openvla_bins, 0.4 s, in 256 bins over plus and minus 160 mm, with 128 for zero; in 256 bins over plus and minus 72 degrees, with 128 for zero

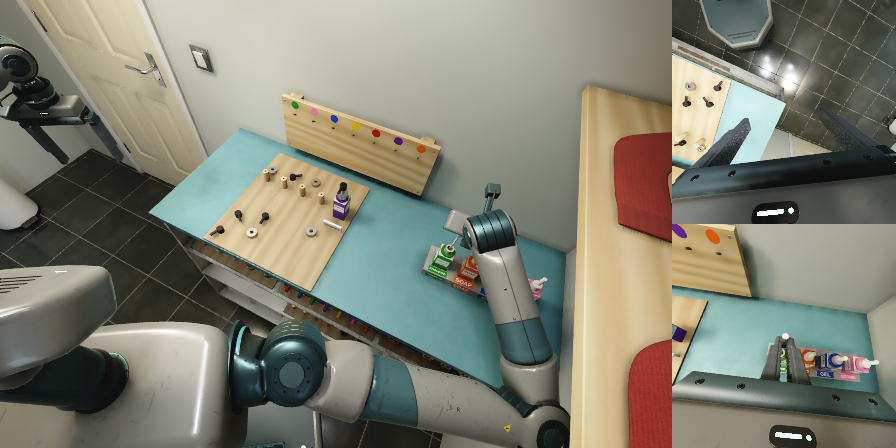R 343 13 795, 25 -1 97, 89 39 -23, 9. L -658 -180 803, -4 57 82, -99 7 -9, 128. Base. Camera 894, 4 -56 -82

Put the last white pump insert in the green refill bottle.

127 143 151 128 128 128 13 128 128 128 128 128 128 255 128 128 128
